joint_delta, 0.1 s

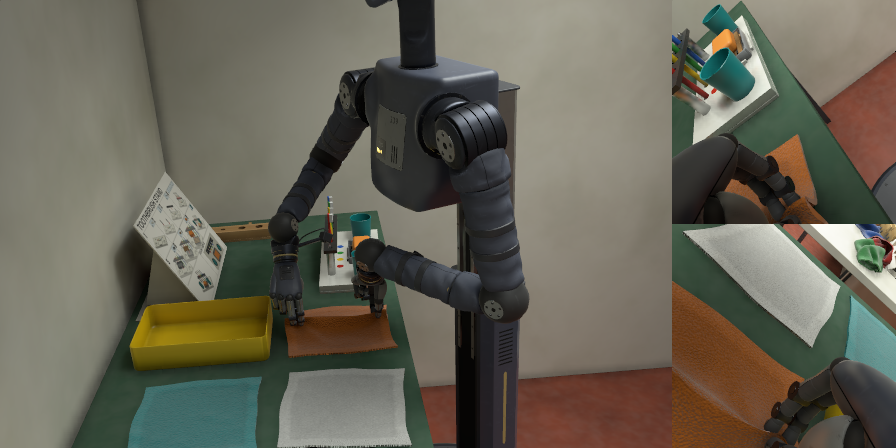R joints 0 51 -44 116 53 -45 -31, 313 -158 42, -1 -2 -100, 34 94 -2, 0, tips 17 42 123, 24 57 125, 6 55 124, -10 43 56, -22 41 51. L joints -11 10 -60 112 23 -75 -52, 131 -92 42, 1 3 -100, 33 94 3, 2, tips 15 -41 122, 23 -58 125, 6 -58 125, -10 -43 56, -22 -42 51. Torso joints 840. Base. Camera 745 1304 906, -33 -86 -38, -92 38 -7

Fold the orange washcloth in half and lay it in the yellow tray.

R502509506520502488513500t501516493i498490496m499492496r500500501l500500500 L500496502519497478506498t502485494i498510496m500509496r500500500l501500500 B500500500
